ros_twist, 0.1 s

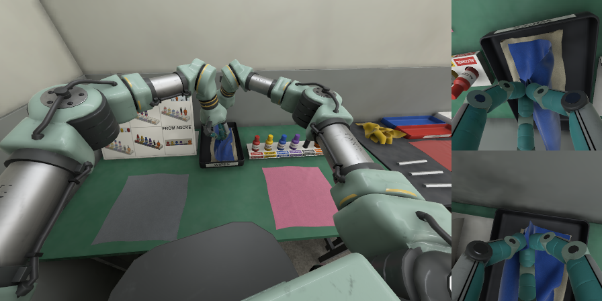R 752 -190 145, 55 11 -83, -46 -79 -40, 2, tips 0 -9 147, 8 6 146, -8 5 147. L 568 -147 139, 9 -24 -97, -7 97 -24, 2, tips 0 8 146, 9 -5 147, -7 -6 146. Base. Head -17 43. Camera 107 -26 507, 70 -22 -69, -30 -96 0

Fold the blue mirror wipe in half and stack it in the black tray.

right_twist: {linear: {x: 0.004, y: 0.034, z: -0.042}, angular: {x: 0.00, y: 0.01, z: 0.03}}
right_gripper: {position: 0.000}
right_thumb: {thumb_x: 0.000, thumb_y: 0.000, thumb_z: 0.000}
right_index: {index_x: 0.000, index_y: 0.000, index_z: 0.000}
right_middle: {middle_x: 0.000, middle_y: 0.000, middle_z: 0.000}
left_twist: {linear: {x: 0.012, y: 0.037, z: -0.040}, angular: {x: 0.00, y: 0.00, z: 0.00}}
left_gripper: {position: 0.000}
left_thumb: {thumb_x: 0.000, thumb_y: 0.000, thumb_z: 0.000}
left_index: {index_x: 0.000, index_y: 0.000, index_z: 0.000}
left_middle: {middle_x: 0.000, middle_y: 0.000, middle_z: 0.000}
cmd_vel: {linear: {x: 0.000, y: 0.000}, angular: {z: 0.00}}
head: {pan: 0.00, tilt: 0.00}
